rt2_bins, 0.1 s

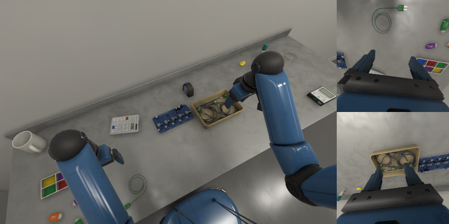R 455 -291 1018, 17 -4 -98, 1 100 -3, 60. L 450 262 983, 0 0 -100, 0 100 0, 94. Base. Camera 233 93 1532, 50 -20 -84, -44 -90 -5

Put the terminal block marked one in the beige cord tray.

1 128 128 128 128 128 128 92 128 128 128 128 128 128 0 128 128 128
